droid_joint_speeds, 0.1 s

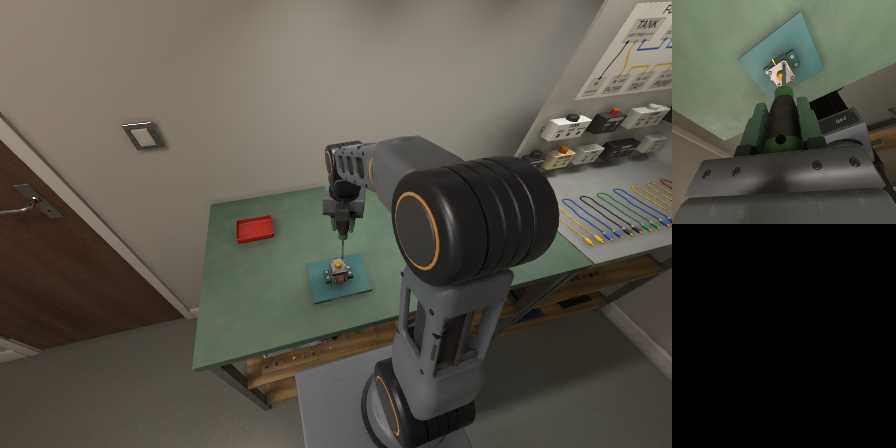R joints -2 7 112 0 61 23, 445 11 234, 0 0 -100, -37 -93 0, 31. Torso joints 567. Base. Head -15 47. Camera 17 146 715, 66 -18 -73, -26 -97 0

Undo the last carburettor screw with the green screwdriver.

[0.01, -0.01, 0.01, 0.00, 0.00, -2.24, 0.75, 0.000, 0.000, 0.000, 0.00, 0.00, 0.00]
